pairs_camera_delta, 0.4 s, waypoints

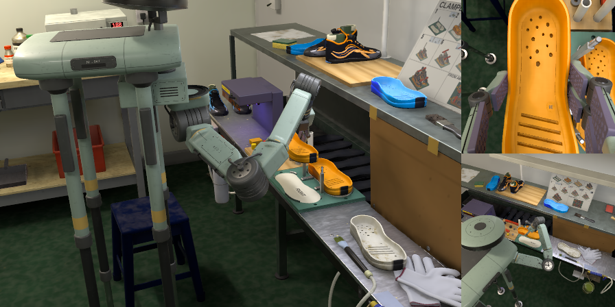R 202 -42 1840, -11 64 76, 95 -15 26, 64. Base. Camera 859, -5 -92 -38

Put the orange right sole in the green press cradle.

position x=+5 y=+66 z=+28 rotation rx=-0.4 ry=+0.3 rz=-0.6 grip=-3 | base forward=+0 left=+0 turn_left=+0.0
